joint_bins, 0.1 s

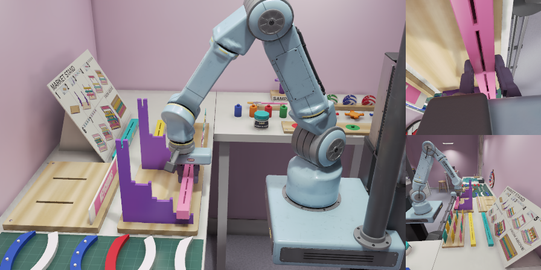R joints -37 24 -33 130 15 37 65, 426 65 885, -1 0 -100, -100 -1 1, 30. Torso joints 466. Base. Camera 308 1057 1498, 6 -90 -44, -100 -6 0

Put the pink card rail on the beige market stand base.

130 130 130 129 131 125 126 0 128 128 128 128
